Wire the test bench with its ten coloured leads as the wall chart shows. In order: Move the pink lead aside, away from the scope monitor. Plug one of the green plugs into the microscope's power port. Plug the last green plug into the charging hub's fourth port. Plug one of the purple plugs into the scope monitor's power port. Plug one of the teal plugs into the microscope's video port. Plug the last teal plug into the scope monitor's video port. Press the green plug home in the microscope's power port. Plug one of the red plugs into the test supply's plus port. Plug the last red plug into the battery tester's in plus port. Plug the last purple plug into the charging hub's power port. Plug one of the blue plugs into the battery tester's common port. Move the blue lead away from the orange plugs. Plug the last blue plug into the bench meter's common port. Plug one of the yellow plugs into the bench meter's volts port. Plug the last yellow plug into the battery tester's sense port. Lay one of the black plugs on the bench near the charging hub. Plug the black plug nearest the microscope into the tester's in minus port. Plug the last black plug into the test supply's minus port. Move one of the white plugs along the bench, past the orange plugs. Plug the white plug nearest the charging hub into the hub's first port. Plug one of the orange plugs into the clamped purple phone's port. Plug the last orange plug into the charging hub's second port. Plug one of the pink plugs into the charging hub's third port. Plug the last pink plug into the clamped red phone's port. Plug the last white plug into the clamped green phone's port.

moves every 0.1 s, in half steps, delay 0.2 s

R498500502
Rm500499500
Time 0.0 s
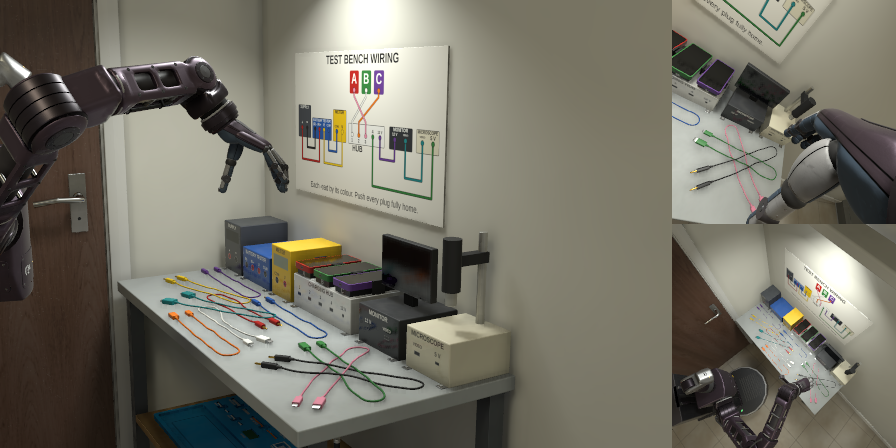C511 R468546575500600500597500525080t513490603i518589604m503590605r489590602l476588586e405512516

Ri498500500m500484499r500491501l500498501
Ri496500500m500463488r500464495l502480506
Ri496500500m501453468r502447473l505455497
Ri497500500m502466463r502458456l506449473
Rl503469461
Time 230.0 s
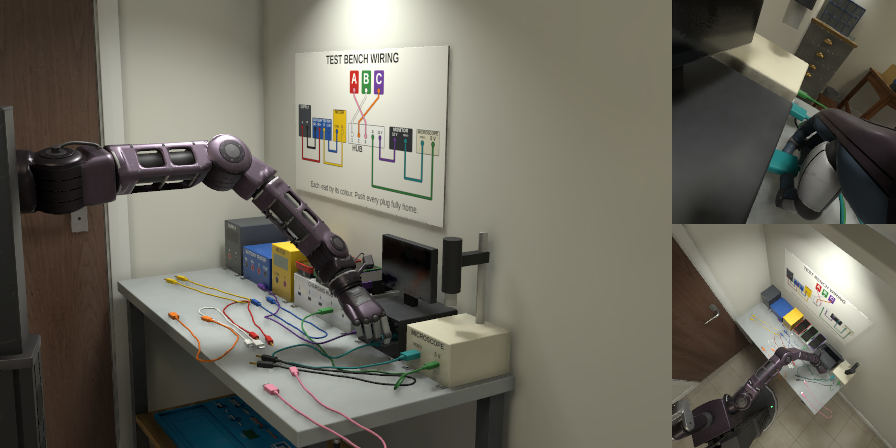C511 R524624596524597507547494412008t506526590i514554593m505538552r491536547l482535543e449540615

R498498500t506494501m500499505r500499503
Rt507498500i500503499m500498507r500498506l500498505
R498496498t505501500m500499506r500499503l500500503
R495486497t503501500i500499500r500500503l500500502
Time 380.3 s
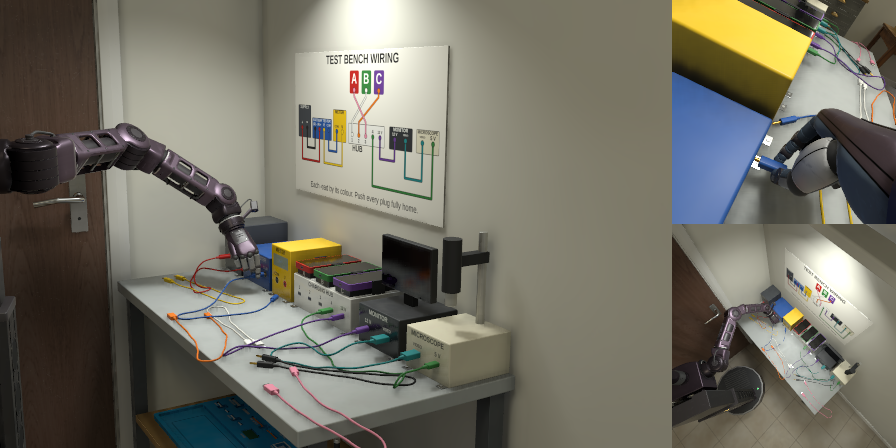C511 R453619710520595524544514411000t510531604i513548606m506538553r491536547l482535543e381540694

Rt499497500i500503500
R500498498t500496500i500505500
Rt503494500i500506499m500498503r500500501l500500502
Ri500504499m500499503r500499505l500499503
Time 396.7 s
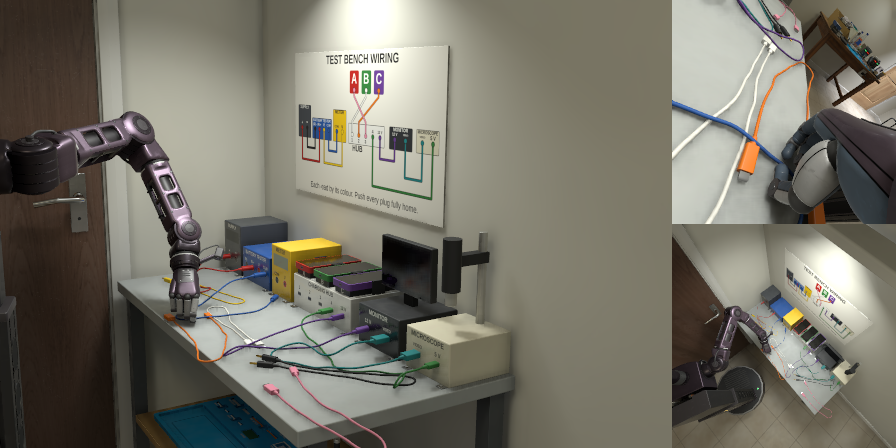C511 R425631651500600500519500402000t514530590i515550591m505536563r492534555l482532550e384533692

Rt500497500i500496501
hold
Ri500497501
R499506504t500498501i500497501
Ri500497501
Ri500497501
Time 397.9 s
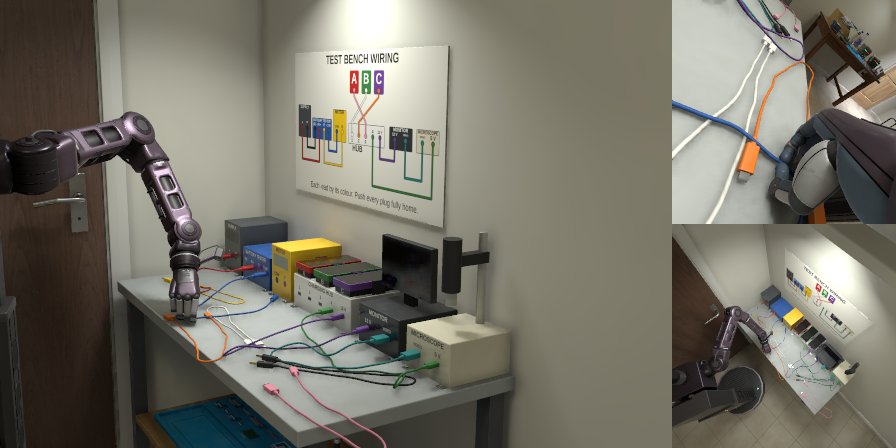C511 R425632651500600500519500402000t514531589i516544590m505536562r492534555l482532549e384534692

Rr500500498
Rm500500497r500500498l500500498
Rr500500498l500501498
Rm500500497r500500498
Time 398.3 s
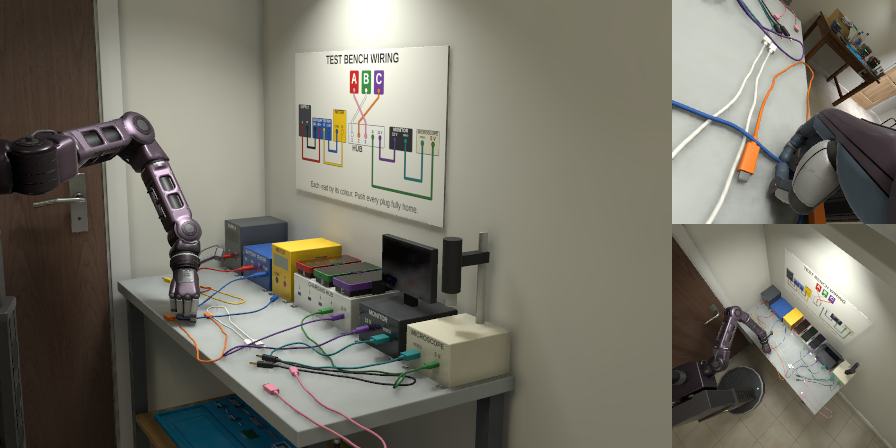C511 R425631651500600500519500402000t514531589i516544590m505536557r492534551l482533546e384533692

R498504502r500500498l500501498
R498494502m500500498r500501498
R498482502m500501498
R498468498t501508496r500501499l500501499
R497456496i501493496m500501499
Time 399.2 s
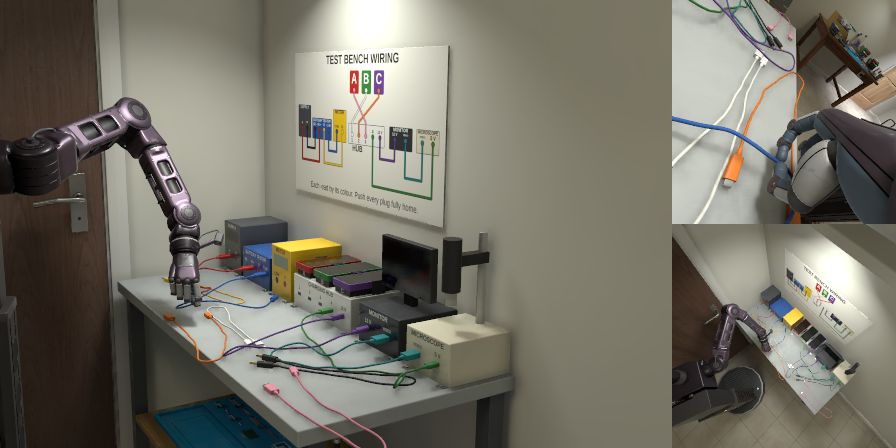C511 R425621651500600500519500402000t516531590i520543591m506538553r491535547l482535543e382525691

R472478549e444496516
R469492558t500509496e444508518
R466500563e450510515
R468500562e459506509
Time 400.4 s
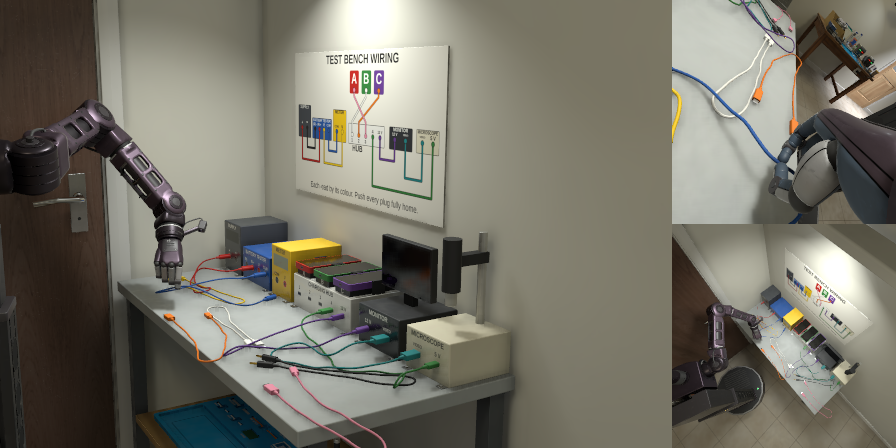C511 R411621678500600499519499402000t515531591i517543591m506538553r491536547l482535543e360527696

R498522498
hold
hold
hold
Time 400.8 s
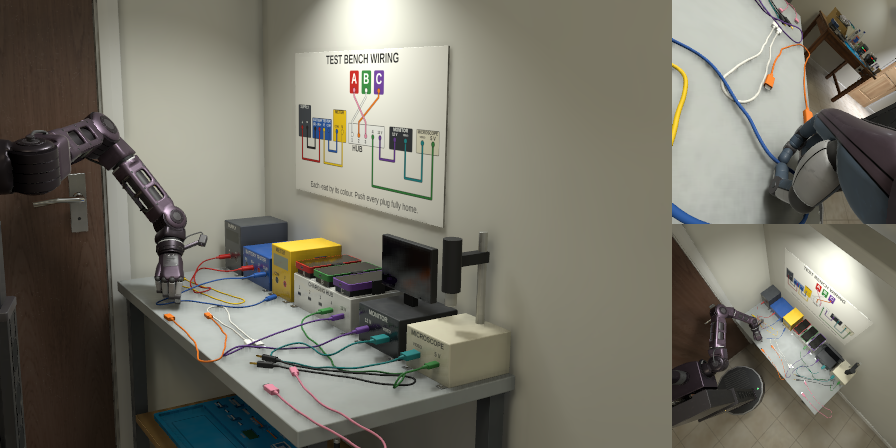C511 R411630678500600500519500402000t514531591i516543591m506538553r491536547l482535543e362534697

Rt501508496i501494496m500500501
Rt500499499i499503499m500499504r500499503l500500502
Rt500490500i499514500m500499505r501498507l501497504
Rt500486501i498517500m500499505l501498506
Rr500500503
Rt500494500m500500505r500500502l500500503
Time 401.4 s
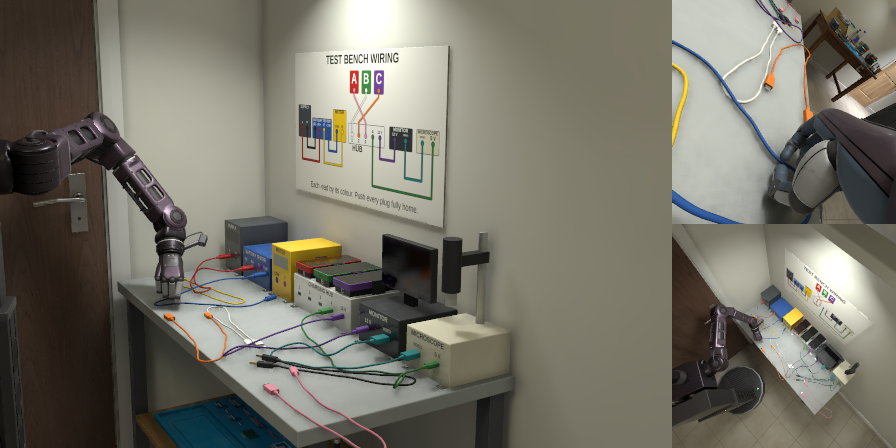C511 R411629678500600500519500402005t514526590i515552591m506537557r492534552l482533546e362534697

hold
Rt500500499
hold
hold
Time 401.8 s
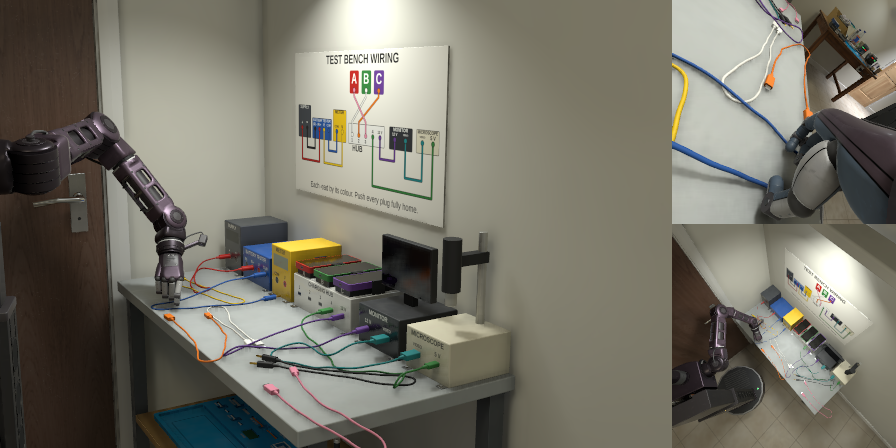C511 R411629678500600500519500402018t514518590i514561591m506536562r492534555l482533550e362534697

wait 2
R498492498
R498482498
R500470498
R500460498
R500450498
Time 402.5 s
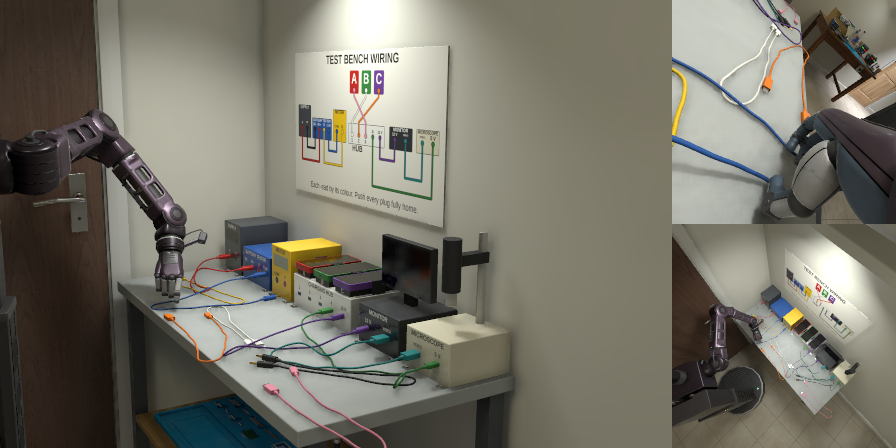C511 R411627678500600500519500402018t514518590i514561591m506536562r492534555l482533550e362532697

R500438498
R498446498
R498470498
hold
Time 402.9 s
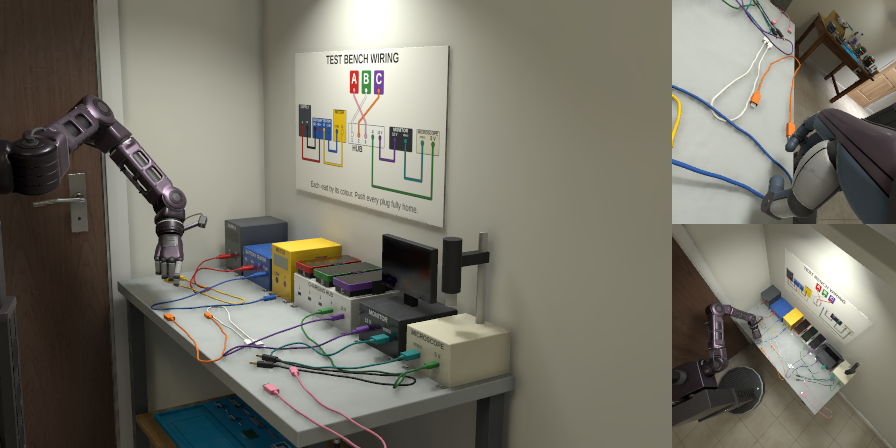C511 R411618678500600500519500402018t514518590i514561591m506536562r492534555l482533550e360524696

hold
hold
R492510463501488494500t500505500i500495500
R488520427502474489500
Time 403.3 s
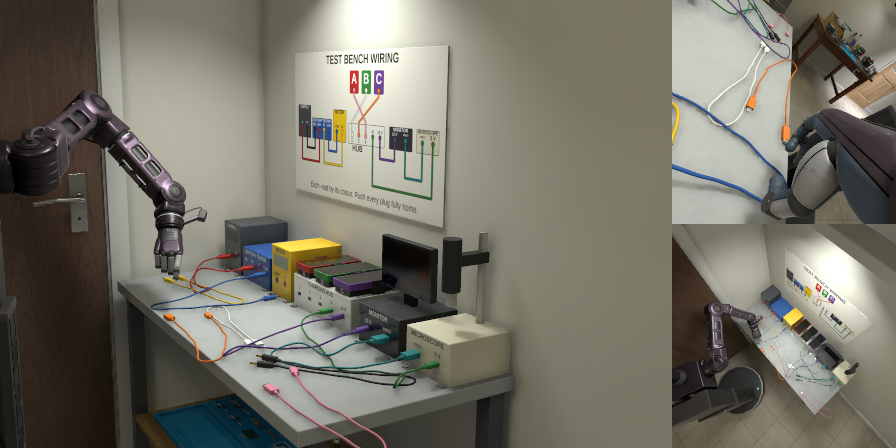C511 R411614678500600500519500402018t514518590i514561591m506536562r492534555l482533550e359522695

R484526405504466487500
R483528401504466487500i500495500
R484530407504468487500t500501500
R487532421504472489500t500502500i500497500
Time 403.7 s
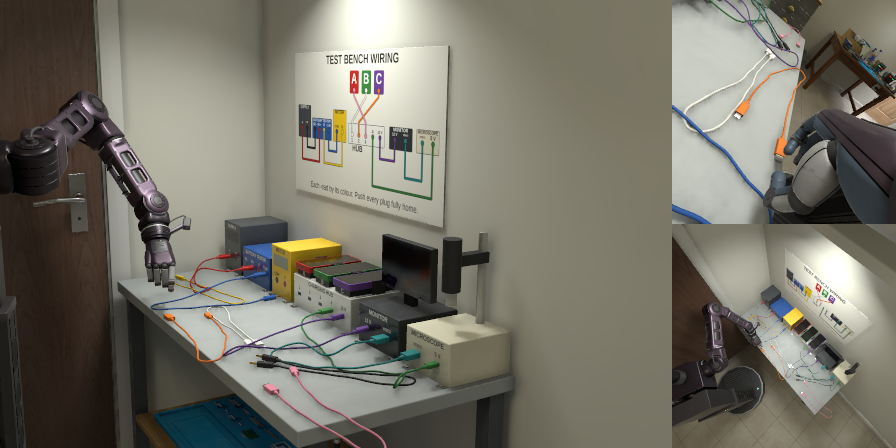C511 R409618667505600502533500406011t514522590i514557591m506536562r492534555l482533550e357522695

R491534449503482493500i500500501
R496538476501492496500t500501499i500497499m500500499e508554509
R497534494t500501500i500499500m499500500e485552509
R498526498t501502499i501497498e477542508
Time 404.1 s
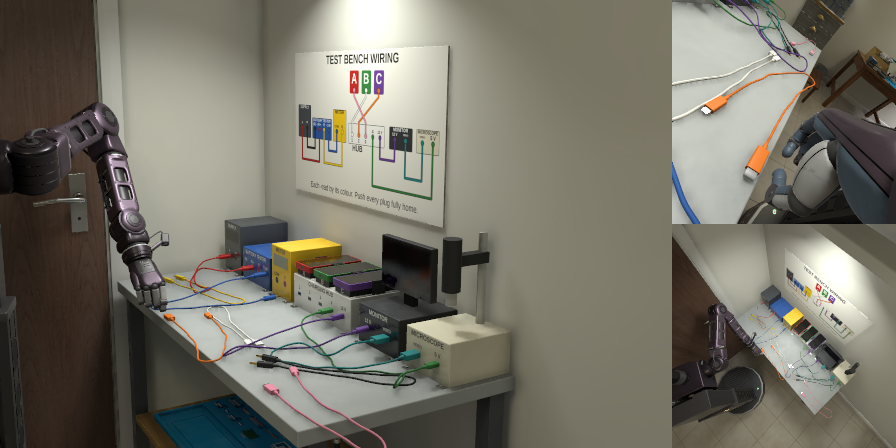C511 R407625651511599506551500414007t514525590i515553592m506536562r492534555l482533550e362528696

R505514503500500500500t501501501i500501501m500500501e488522504
R515504508t500500501
R520500511
R522498510i500501500
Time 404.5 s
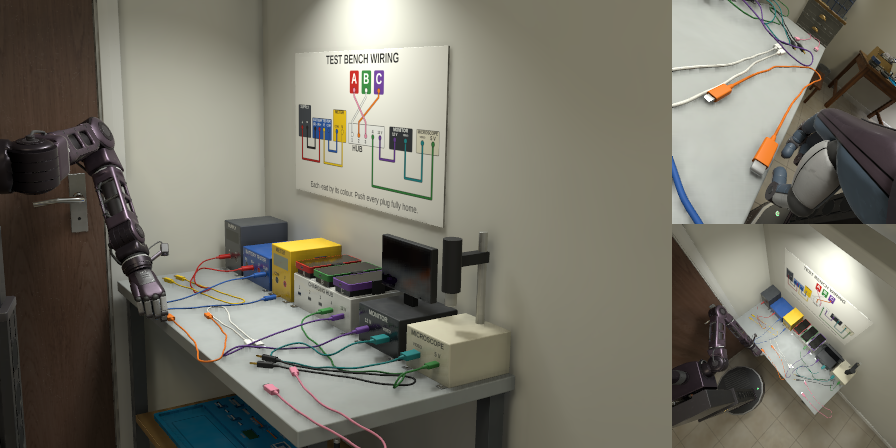C511 R407631651512599507552499414005t515526590i515551591m505536562r492534555l482533550e359537698

R520498513
R518496511
R509488505
R500476500
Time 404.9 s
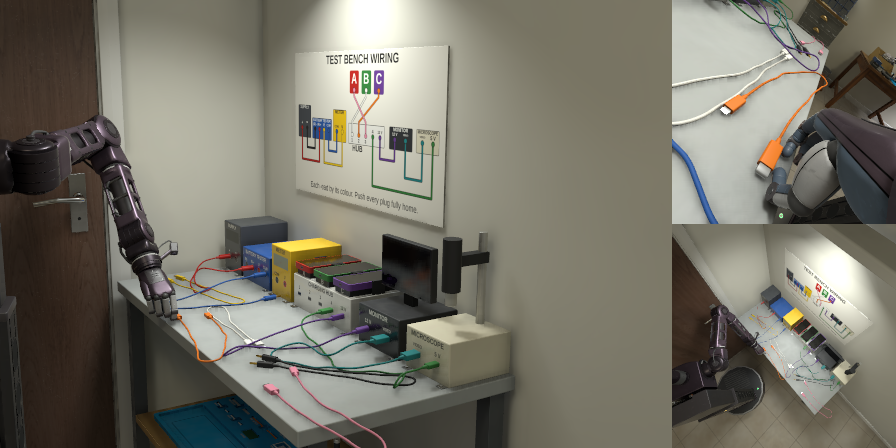C511 R412631653512599507552499414006t514526591i515553592m505536563r492534555l482533550e363535697

R498462498
R500450502
R509440505
R515440508
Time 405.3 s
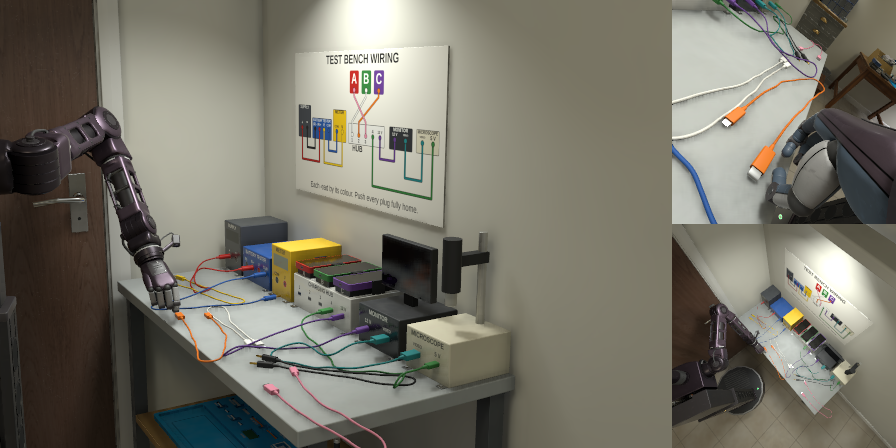C511 R413625654512599507552500414006t514526591i515553592m505536563r492534555l482533550e363531697

R513462506
hold
R500498500
hold
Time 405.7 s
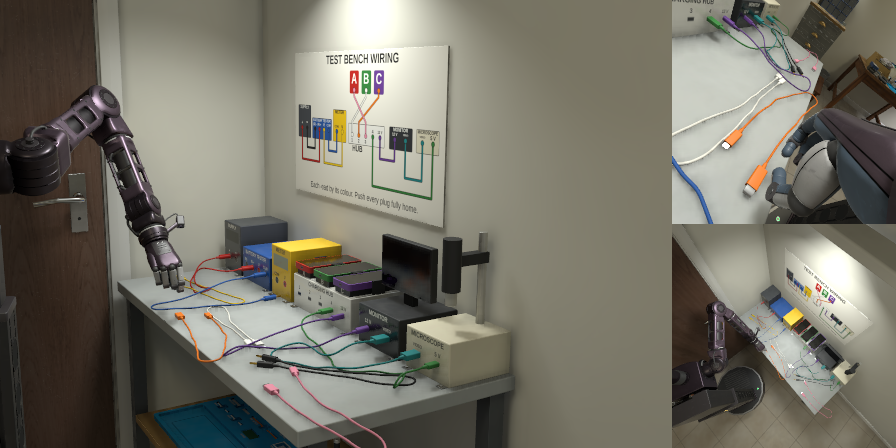C511 R416615655512599507552500414006t514526591i515553592m505536563r492534555l482533550e364519694

hold
Ri499501502
Rt500494506i498508508
Rt500482513i497521513
Rt501473512i499530509
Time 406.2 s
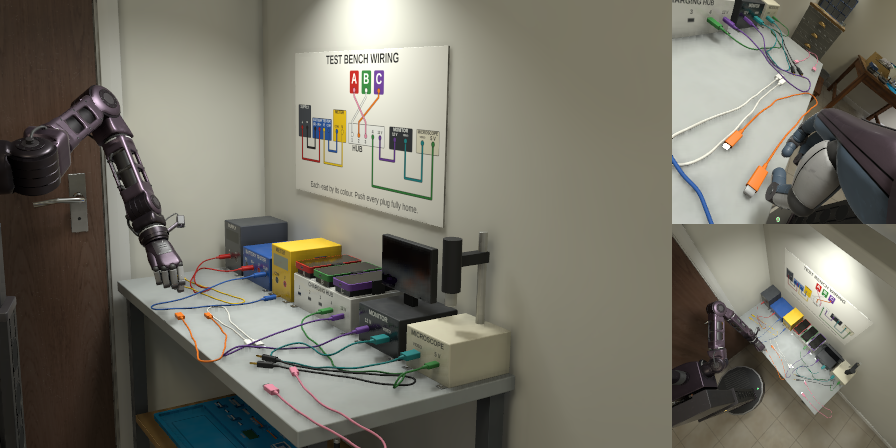C511 R416615655512599507552499414007t514525591i515554594m505536563r492534555l482533550e364519694

Rt499474507i500525503
R498498498t499481500i501512499
Rt498490499i500505499
Rt499495499
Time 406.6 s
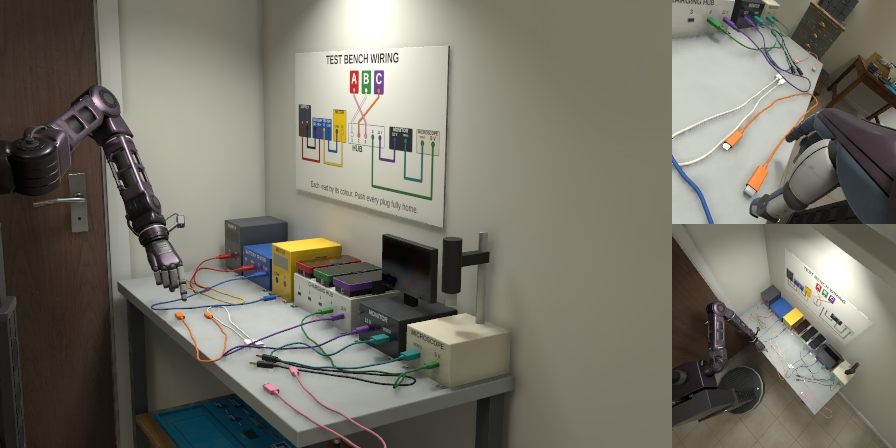C511 R416615655512599507552499414052t514497605i513586605m505536563r492534555l482533550e364519694

hold
hold
R523490518502498498500t500511501i500489501
R549480536505496493500
R565474550507494491500t500514501i500487501
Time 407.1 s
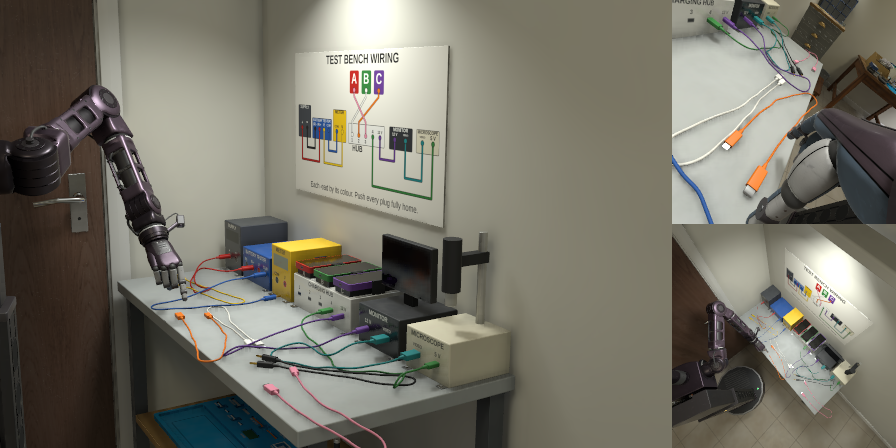C511 R416615656512599507552499414060t513490603i513588604m505536563r492534555l482533550e364519693

R570474553507492491500t500512500i500487500
R572472557507492491500t500512500i500487500
R574472554507494491500t500511500i500489500
R576472556506494489500t500510500i500488500
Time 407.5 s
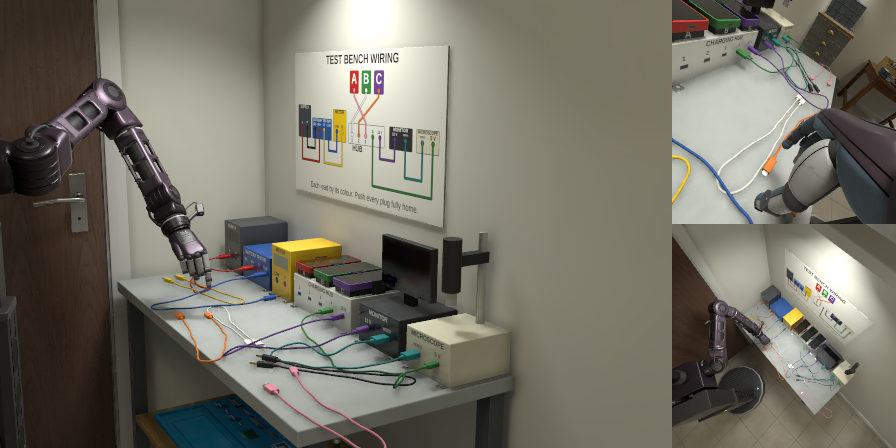C511 R430610666517598511556500417033t513507605i513570605m505536563r492534555l482533550e368515692

R574480556507494491500t500509500i500495500
R572502553507494491500t500508500i500494500
R567530546505496493500t500502499i501495499m500500499
R552554534503498495500t500506498i501489498m500500498r500500499l500500499
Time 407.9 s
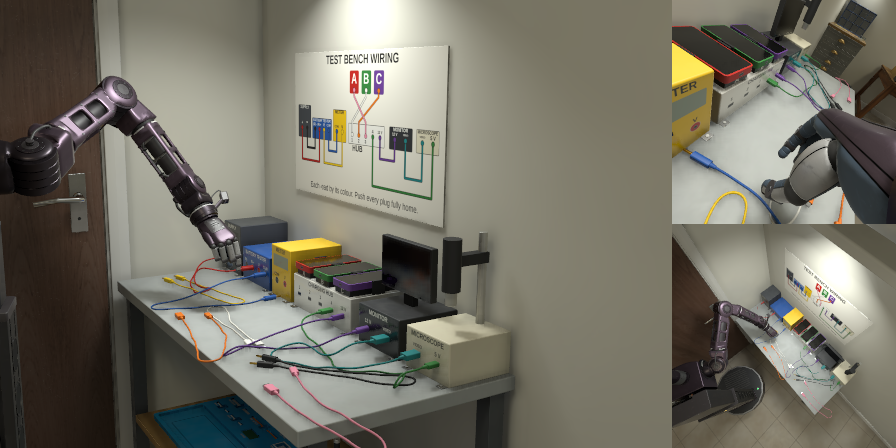C511 R444606677522596516559500419017t513518605i513559605m505536563r492534555l482533550e375514689

R536560522t500502499i500498499m500500499r500500501l500499500
R518542511t500507499i500496499m500500499r500500499l500500499
Rt500499501i500502501m500500501r500500501l500500501
Rt500504499i500496499m500500499r500500499l500501499
